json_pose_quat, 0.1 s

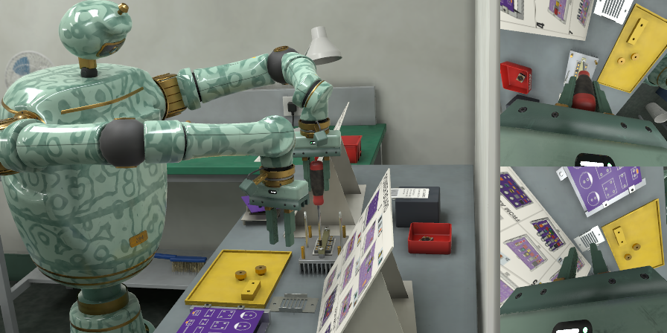R 545 7 174, -1 -1 -100, -100 -7 1, 25. L 505 226 214, -2 2 -100, -90 -43 1, 29. Base. Camera 1336 -1172 754, -56 78 -29, 82 56 -8
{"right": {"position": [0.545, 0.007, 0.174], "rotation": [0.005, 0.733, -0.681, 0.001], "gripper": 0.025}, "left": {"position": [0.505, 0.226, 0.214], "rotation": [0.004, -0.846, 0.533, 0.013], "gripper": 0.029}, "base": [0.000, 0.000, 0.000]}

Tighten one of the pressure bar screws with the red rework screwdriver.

{"right": {"rotation": [0.005, 0.732, -0.681, 0.002]}, "left": {"position": [0.506, 0.226, 0.210], "gripper": 0.019}}
